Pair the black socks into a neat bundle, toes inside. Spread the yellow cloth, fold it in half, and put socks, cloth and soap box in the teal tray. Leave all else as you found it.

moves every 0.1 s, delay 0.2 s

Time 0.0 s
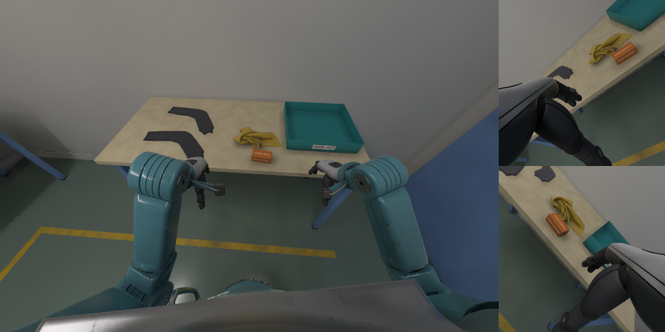C551 R555616328500600500491500600096t515488623i521606624m504606625e586609252 L466604319500600500509500400096t515512623i521394624m504394625e444611256 E495551

hold
B501501499
B504505498
B508511496
B512517494
B515522491
B519527489
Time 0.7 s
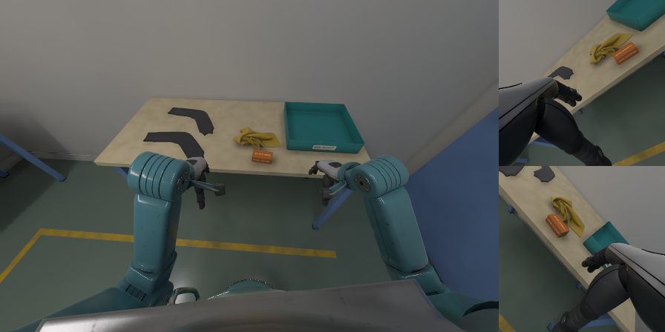C551 R554616328500600500491500600096t515488623i521606624m504606625e585609253 L465604319500600500509500400096t515512623i521394624m504394625e442611257 E495551

B523532488
B526536486
B529540484
B532544483
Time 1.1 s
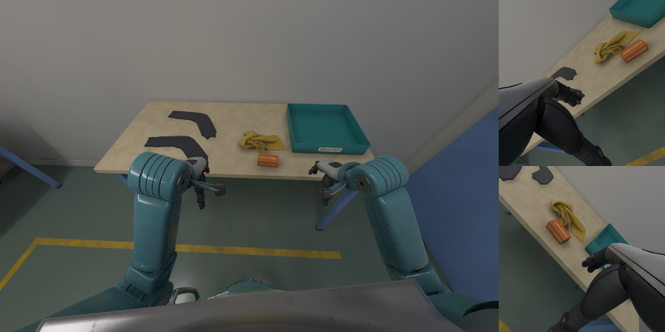C551 R554616328500600500491500600096t515488623i521606624m504606625e584609253 L465604319500600500509500400096t515512623i521394624m504394625e441611257 E495551

B534547482
B536550481
B538552479
B540554478
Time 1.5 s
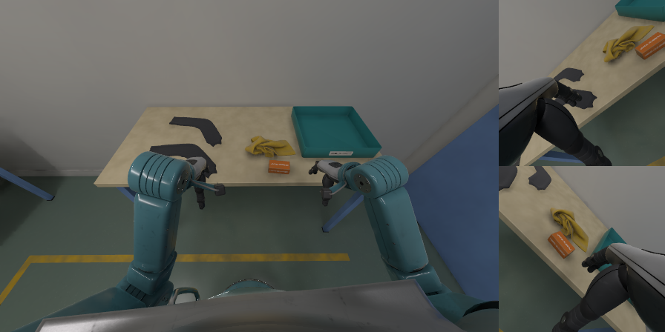C551 R555616328500600500491500600096t515488623i521606624m504606625e583609253 L466604319500600500509500400096t515512623i521394624m504394625e441611258 E495551

B541556478
B542557478
B542557478
B542557477
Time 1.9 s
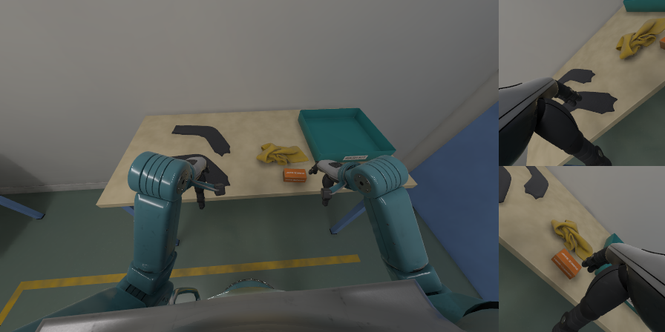C551 R555616328500600500491500600096t515488623i521606624m504606625e583609254 L466604319500600500509500400096t515512623i521394624m504394625e441611258 E495551

B541557477
B541556478
B540555479
B538553480
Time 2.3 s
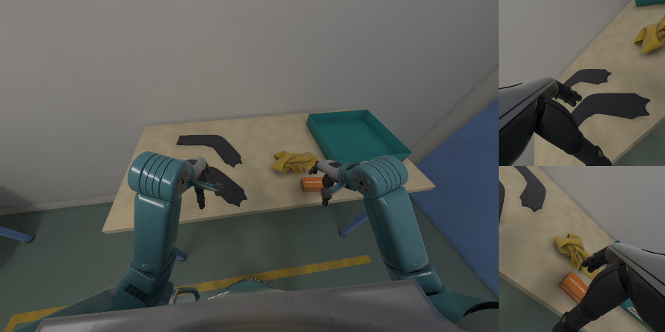C551 R555616328500600500491500600096t515488623i521606624m504606625e583609254 L466604319500600500509500400096t515512623i521394624m504394625e441611258 E495551

B536550480
B534547481
B532544483
B529540485
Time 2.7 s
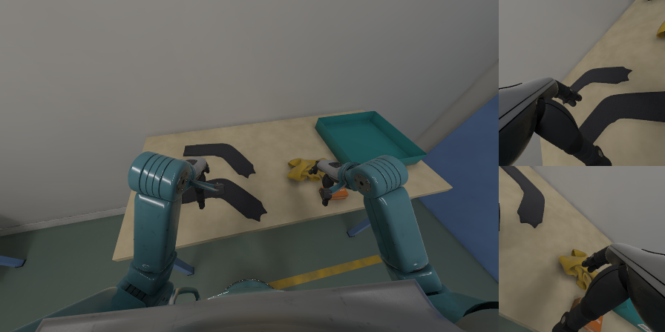C551 R555616328500600500491500600096t515488623i521606624m504606625e584609253 L466604319500600500509500400096t515512623i521394624m504394625e442611258 E495551

B526536486
B523531487
B519527489
B516522492
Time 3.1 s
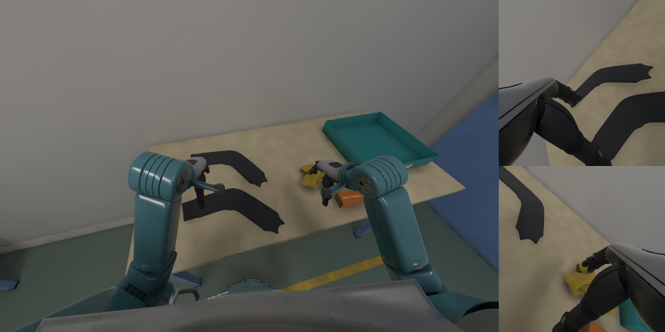C551 R555616328500600500491500600096t515488623i521606624m504606625e585609253 L466604319500600500509500400096t515512623i521394624m504394625e443611257 E495551

B512517494
B508511496
B504506497
hold
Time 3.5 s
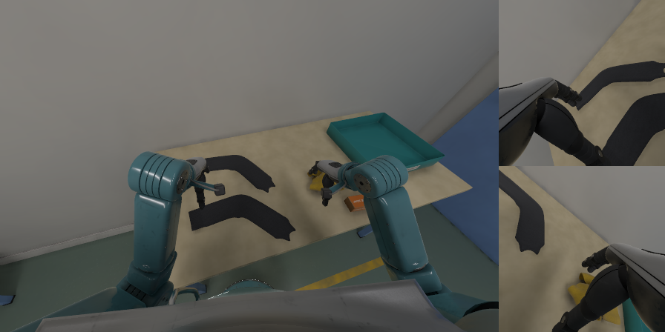C551 R555616328500600500491500600096t515488623i521606624m504606625e586609252 L466604319500600500509500400096t515512623i521394624m504394625e444611256 E495551

hold
hold
hold
hold
